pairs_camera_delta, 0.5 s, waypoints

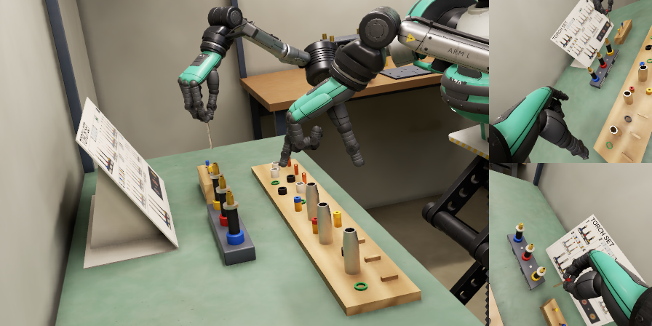R -84 -106 1290, 13 94 32, -73 31 -60, 1, tips 15 39 124, 24 56 126, 7 54 125, -10 41 61, -21 40 55. L 115 -5 899, 13 94 32, 94 -1 -34, 72, tips 15 12 123, 16 -105 124, 6 -44 74, -10 -40 66, -21 -39 60. Base. Camera 519, -12 -94 -32

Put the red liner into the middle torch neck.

R: position x=+29 y=+34 z=-136 rotation rx=-0.1 ry=-0.1 rz=+0.0 grip=-1 thumb thumb_x=+0 thumb_y=+5 thumb_z=-1 index index_x=-1 index_y=-3 index_z=-1 middle middle_x=+0 middle_y=-2 middle_z=-1 ring ring_x=+0 ring_y=+0 ring_z=+0 little little_x=+0 little_y=+0 little_z=+0 | L: position x=+0 y=+0 z=+0 grip=-1 thumb thumb_x=+0 thumb_y=+0 thumb_z=+0 index index_x=+0 index_y=+0 index_z=+0 middle middle_x=+0 middle_y=+0 middle_z=+1 ring ring_x=+0 ring_y=+0 ring_z=+0 little little_x=+0 little_y=+1 little_z=+1 | base forward=+0 left=+0 turn_left=+0.0
